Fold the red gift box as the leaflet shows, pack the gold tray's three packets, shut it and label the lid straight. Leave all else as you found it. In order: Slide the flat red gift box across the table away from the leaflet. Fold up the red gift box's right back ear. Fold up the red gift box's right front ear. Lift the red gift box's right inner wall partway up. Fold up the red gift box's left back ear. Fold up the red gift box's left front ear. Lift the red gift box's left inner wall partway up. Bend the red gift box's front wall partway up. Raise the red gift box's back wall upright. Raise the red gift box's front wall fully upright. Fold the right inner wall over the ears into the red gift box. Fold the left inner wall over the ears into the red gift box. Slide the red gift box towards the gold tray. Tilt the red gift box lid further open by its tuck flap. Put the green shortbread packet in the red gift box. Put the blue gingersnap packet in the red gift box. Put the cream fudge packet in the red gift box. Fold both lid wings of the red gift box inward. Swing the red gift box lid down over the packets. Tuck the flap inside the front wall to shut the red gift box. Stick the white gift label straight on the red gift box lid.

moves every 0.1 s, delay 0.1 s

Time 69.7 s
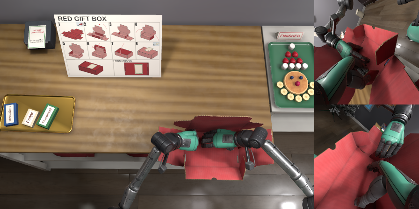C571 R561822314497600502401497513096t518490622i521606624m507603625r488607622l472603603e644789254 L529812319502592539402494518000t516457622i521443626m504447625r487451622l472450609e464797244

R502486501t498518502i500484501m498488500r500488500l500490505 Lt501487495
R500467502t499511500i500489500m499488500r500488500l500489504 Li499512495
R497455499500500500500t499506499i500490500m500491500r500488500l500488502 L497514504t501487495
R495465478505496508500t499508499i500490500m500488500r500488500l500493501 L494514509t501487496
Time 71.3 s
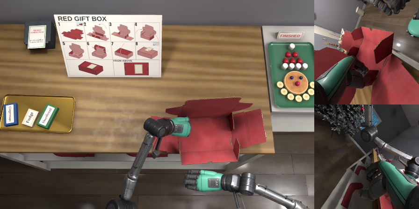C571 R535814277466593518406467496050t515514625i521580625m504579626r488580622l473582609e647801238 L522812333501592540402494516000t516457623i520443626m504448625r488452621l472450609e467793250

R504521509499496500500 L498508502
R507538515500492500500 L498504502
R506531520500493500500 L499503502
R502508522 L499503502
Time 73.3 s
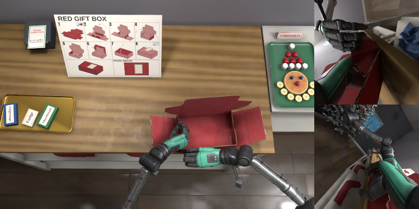C571 R536819299465592515407466487050t515514625i521580625m504579626r488580622l472582609e641799247 L522812333508545589400500509000t516458623i522444626m504446627r488454620l472450609e458807221

L500503500506500500500
L500503500503500500500
hold
hold
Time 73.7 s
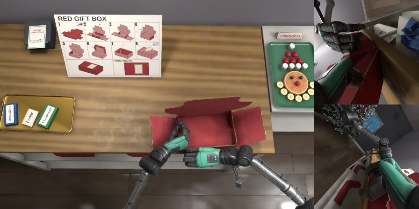C571 R536819298465592515407466487050t515514625i521580625m504579626r488580622l472582609e641799247 L522812332508539592400500509000t516458623i521444626m505446627r488454620l472450609e458808219

L499505500505500501500
L499505500508500501500i499508497m500509494r500499500
hold
Rl497497500
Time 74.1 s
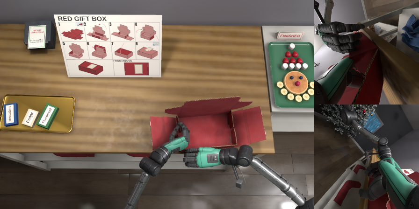C571 R536819298465592515407466487050t515514625i521580625m504579626r488580622l473582609e641799247 L522811332508535593400500508000t516458623i521444626m504446626r488454620l472450609e458808218

hold
hold
L500507501504501501500
R504502500
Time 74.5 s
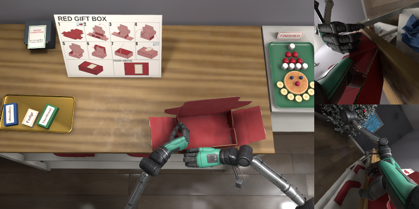C571 R536819298465592515407466487050t515514625i521580625m504579626r488580622l472581609e641799247 L522811332507536593400500508000t516458623i521444626m504446626r488453620l472450609e458808218

R519502489498502501500
R538501479497503503500l497498501
R554495484496503506500l501501500 L500506501505501501500
R562490498496504508500l502502500e546483465
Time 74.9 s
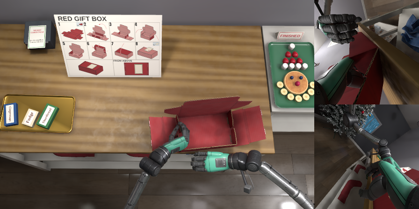C571 R546819293462592514407463490050t515514625i521580625m504579626r488580622l470579610e648799241 L522811332507536593400500508000t516458623i521444626m504446626r488453620l472450609e458808218

R565487507495505509500
R565487508495505509500l501501500 L500506502504501501500
R566487509495504509500 Li499507498m501510494
R566487509495504509500 L500506502505501501500
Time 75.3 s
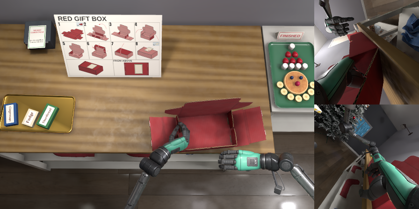C571 R573814295452587512413451499050t515514625i521580625m504579626r488580622l472582609e665791227 L522811332508535594400500509000t516458623i521444626m504446626r488453620l472450609e458808217

R566486509495504509500
R565486509496504509500 L499506502
R565486509496505509500e511486484 L499506502504500501500
R561487509495504508500e509488488 L499505502
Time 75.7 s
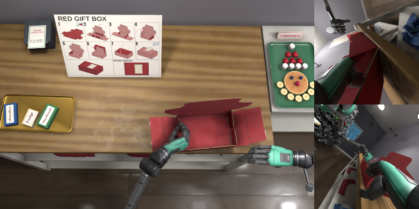C571 R600808297441580511420440507050t515514625i521580625m504579626r488580622l472582609e672785216 L522810332508533594400499509000t516458623i520444626m504446626r488453620l472450609e458808217

R540492506497503505500e505492495
R516497503 L500506502504501501500
R502500501499500500500
hold
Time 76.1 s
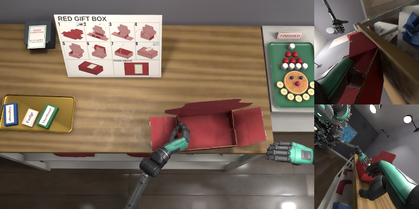C571 R614805299437577511424436512050t515514625i521580625m504579626r488580622l472582609e675781213 L522810332508532594400499509000t516458623i520444626m504446626r488453620l472450609e458808217

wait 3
R499500501
hold
R499501501
hold
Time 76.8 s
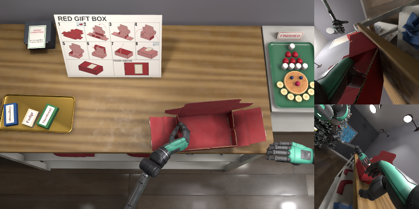C571 R613805299437577510424436512050t515514625i521580625m504579626r488580622l472582609e675782213 L522810332508532594400499509000t516458623i520444626m504446626r488453620l472450609e458808217

hold
hold
R507502513500498502500 L499507503502500500500
R514503524501497503500 L499509503500500500500
R517504531501496504500 L500510504499500500500
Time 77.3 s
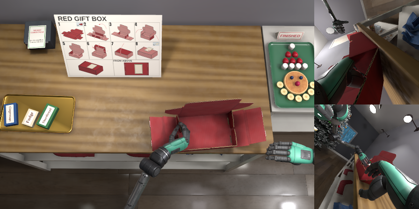C571 R614806300436576510425435512050t515514625i521580625m504579626r488580622l472582609e674783214 L522810332508533594400499509000t516458623i520444626m504446626r488453620l472450609e458808217

R517504531500495504500 L500510504499501501500t502487494m500511493
R517504530500495504500 L499510504499501500500
R516504527500496503500 L499510504499500500500
R510503518
